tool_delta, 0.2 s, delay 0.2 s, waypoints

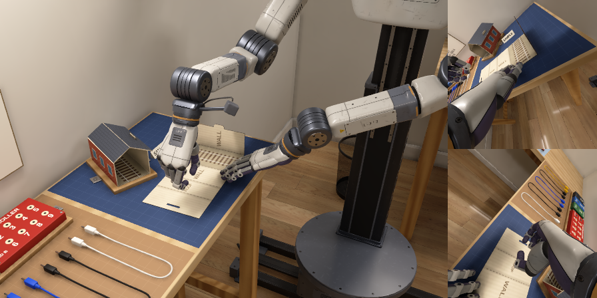R -85 621 823, 9 98 20, -42 22 -88, 10, tips 17 29 107, 17 65 108, 7 44 72, -10 40 66, -21 39 59. L 98 699 906, -2 100 -1, 95 2 -31, 30, tips 56 -104 74, 27 -143 97, 4 -155 100, -18 -145 97, -40 -123 85. Base. Camera 1533, 0 55 84, 100 1 0

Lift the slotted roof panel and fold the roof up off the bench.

R500522490512499496501t500500500i500500500m500500502r500500500l500500501 L501509517488502500484t500501501i500500500m502530524r500500501l500500501 B500500500
